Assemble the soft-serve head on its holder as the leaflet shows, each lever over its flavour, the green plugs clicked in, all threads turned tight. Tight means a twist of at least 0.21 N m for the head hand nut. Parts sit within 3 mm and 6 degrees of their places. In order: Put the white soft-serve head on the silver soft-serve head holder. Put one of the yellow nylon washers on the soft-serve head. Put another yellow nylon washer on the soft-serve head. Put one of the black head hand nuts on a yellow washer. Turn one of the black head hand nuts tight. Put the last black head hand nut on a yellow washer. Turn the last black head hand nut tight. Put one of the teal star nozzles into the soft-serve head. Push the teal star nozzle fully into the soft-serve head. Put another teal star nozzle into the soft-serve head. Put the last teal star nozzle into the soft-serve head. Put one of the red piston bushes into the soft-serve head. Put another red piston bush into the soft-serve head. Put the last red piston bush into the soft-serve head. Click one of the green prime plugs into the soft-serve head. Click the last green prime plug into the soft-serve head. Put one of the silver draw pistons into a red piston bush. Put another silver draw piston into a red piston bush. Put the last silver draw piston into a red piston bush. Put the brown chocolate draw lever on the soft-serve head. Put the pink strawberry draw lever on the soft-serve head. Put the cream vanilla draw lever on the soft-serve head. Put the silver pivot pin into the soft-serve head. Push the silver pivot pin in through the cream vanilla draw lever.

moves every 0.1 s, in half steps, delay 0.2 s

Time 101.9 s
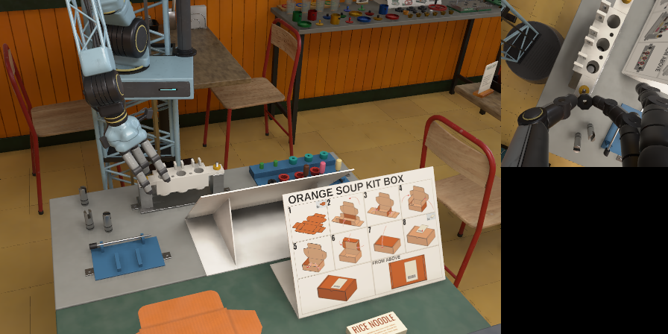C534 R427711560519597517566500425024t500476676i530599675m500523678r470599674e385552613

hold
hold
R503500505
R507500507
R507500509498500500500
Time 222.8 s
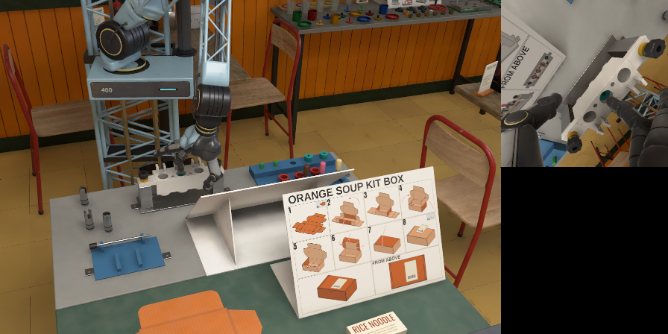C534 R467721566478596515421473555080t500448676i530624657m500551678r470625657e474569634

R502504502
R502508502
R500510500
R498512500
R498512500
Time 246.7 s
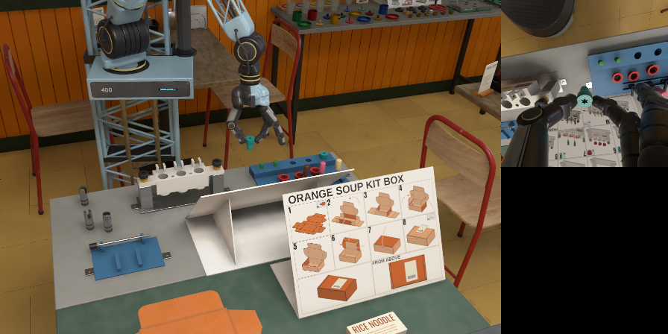C534 R504705596504599489598498518023t500476675i530596676m500522678r470595676e434545635

R423490460498464498500e455484513
R425492462498464500500e460486512
R425492460496466499500e458488508
R427494462496466497500e461490504
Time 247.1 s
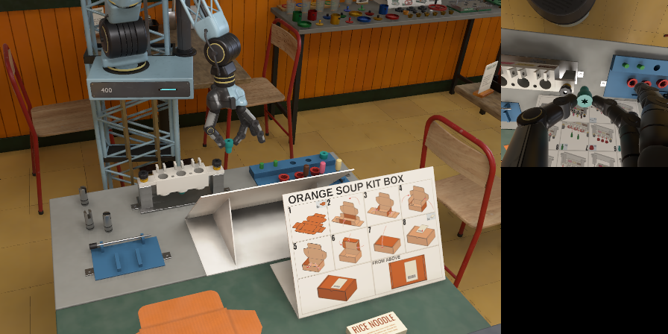C534 R488703587509599490590497544023t500476675i530596676m500522678r470595676e423542636

R434506466496468497500e465498491
R442524469496474499500e472506471
R461544480498482500500e491516456
R481556491500490500500e510522451
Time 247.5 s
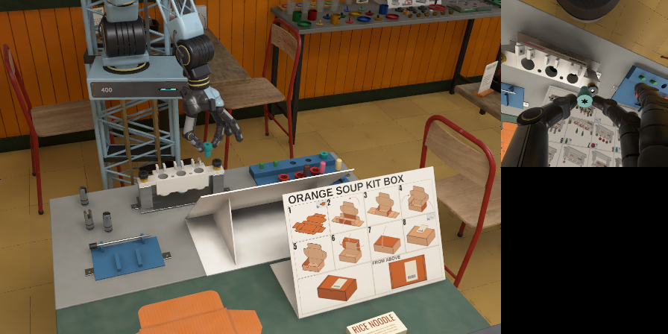C534 R473703579513599490576497565023t500476675i530596676m500522678r470595676e415541634

R492554497e521524457
R498542498e523518469
R500524500498500500500
R500510502
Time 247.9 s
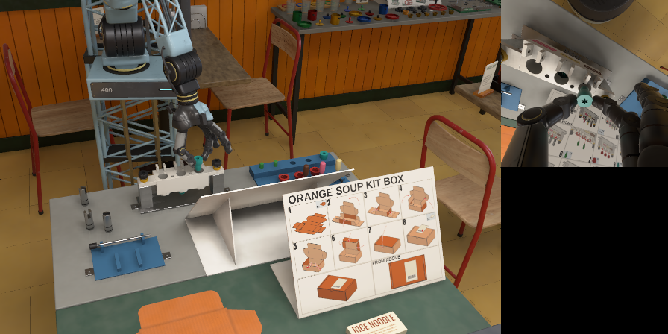C534 R469715577514599491572497570023t500476675i530596676m500522678r470595676e418546624

R500502502
R500500500
hold
R500500500
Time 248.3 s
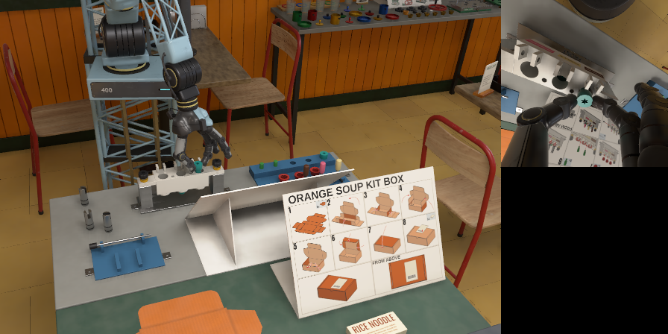C534 R469717577514599490572497570023t500476675i530596676m500522678r470595676e419547623

hold
hold
R500500500
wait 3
R504502501
R504504501
R502508500
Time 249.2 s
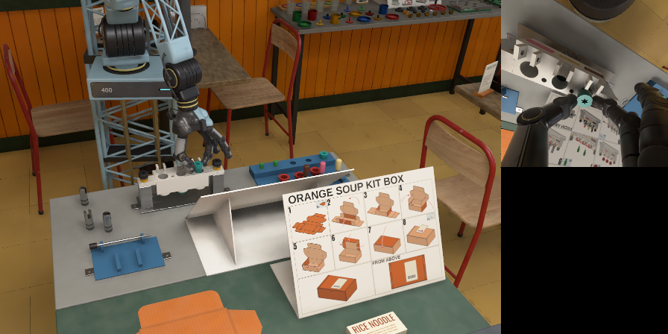C534 R469717577514599490572497570023t500476675i530596676m500522678r470595676e419547623

R500510500
R500512502
R500512502
R500500500
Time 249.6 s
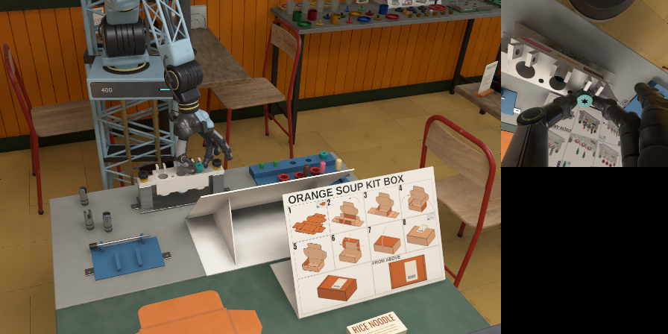C534 R470719577514598490572497570023t500476675i530596676m500522678r470595676e421548622

hold
hold
hold
hold
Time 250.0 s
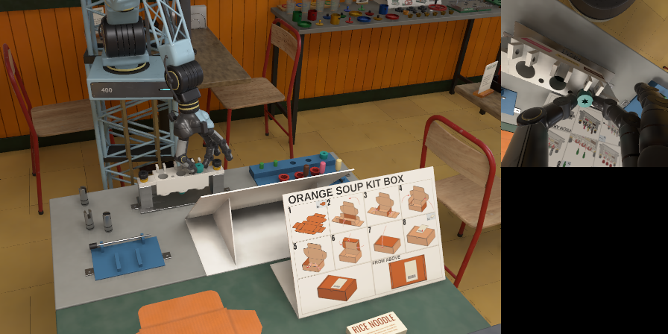C534 R470719577514599490572497570023t500476675i530596676m500522678r470595676e421548622

hold
R500500502t500504499m500493497
Rt500501500m500499500
Rt500499500m500501500
hold
Rt500499500m500500499
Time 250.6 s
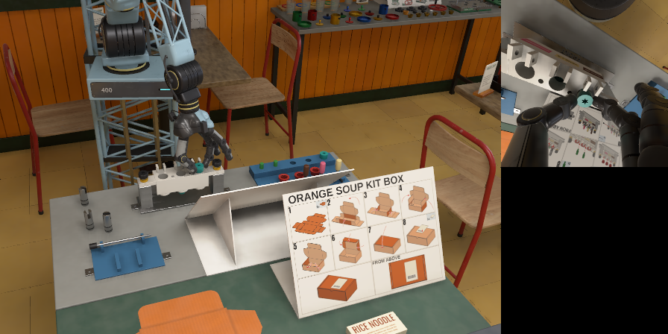C534 R470719578514599490572497570025t500476675i530596676m500524678r470595676e421548622

Rt500498500m500501500
Rt500495500m500503500
Rm500503500
Rt500495500
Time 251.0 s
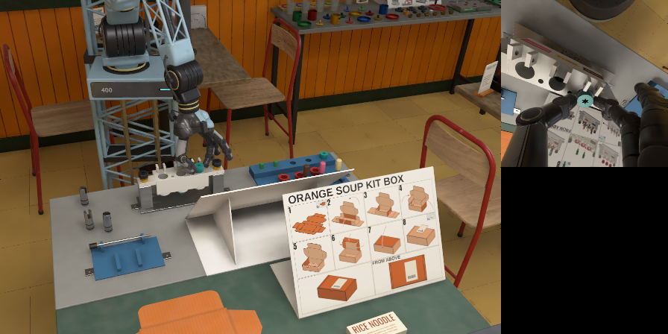C534 R470719578514599490572497570028t500474675i530596676m500525678r470595676e421548622

Rm500501500
Rt500497500
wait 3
Rt500500501
hold
hold
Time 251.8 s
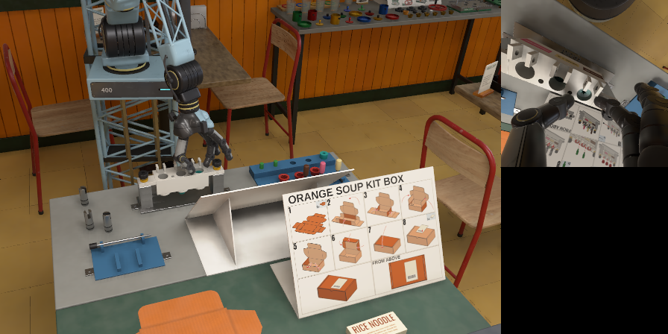C534 R470719578514599490572497570034t500470675i530596676m500528678r470595676e421548622

hold
R502478500t500501500
R508452503t500500499
R526436514502506500500t500501500i500512493m500501500r500512494
R553438526504512501500t500499500i500517490r500517491
R579466539506516501500t500499501i500516490r500517490e524492528
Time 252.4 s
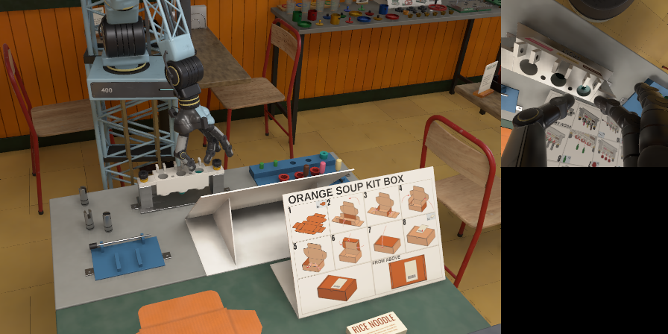C534 R471712578514599490572497569034t500470675i530596676m500528678r470595676e417544629

R590498546506520503500i500516489r500516489e537510494
R592518545506522503500i500513490r500514490e544522474
R592520545506520501500i500510492r500510492e550524475
R590518546506520501500r500506495e561522485
